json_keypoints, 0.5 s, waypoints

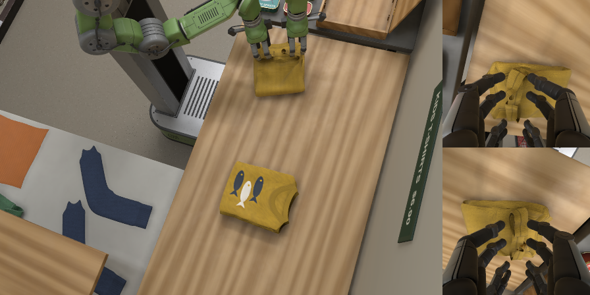R 418 -2 875, 19 -7 -98, -36 92 -13, 36, tips 19 -26 147, 18 26 147, -18 26 147, -18 -26 147. L 523 41 875, 4 -12 -99, 37 -92 13, 37, tips 18 26 147, 18 -27 147, -18 -27 147, -18 26 147. Base. Camera 709 -664 2052, -25 23 -94, 93 33 -17
{"right": {"points": [395.6, 6.4, 992.4, 428.6, -27.7, 878.6, 408.2, 24.2, 871.1], "thumb": [18.5, -26.0, 147.0], "index": [18.4, 26.3, 146.9], "middle": [-18.4, 25.9, 147.1], "ring": [-18.4, -26.2, 147.2]}, "left": {"points": [518.4, 56.1, 994.3, 533.9, 15.3, 879.0, 512.8, 67.4, 871.6], "thumb": [18.5, 26.0, 146.8], "index": [18.4, -26.6, 146.8], "middle": [-18.4, -26.6, 147.1], "ring": [-18.4, 26.4, 146.9]}, "base": [0.0, 0.0, 0.000]}

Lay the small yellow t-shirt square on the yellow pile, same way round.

{"right": {"points": [457.7, -45.0, 997.8, 450.8, -31.2, 875.6, 426.3, 14.9, 894.8], "thumb": [18.5, -26.0, 146.9], "index": [18.4, 26.4, 146.9], "middle": [-18.4, 26.6, 147.0], "ring": [-18.4, -25.7, 147.1]}, "left": {"points": [558.3, 8.8, 998.1, 551.3, 22.2, 875.8, 526.7, 68.7, 895.2], "thumb": [18.5, 25.4, 146.8], "index": [18.4, -26.0, 146.7], "middle": [-18.4, -25.7, 147.1], "ring": [-18.4, 25.4, 146.9]}, "base": [-0.1, 0.2, 0.000]}
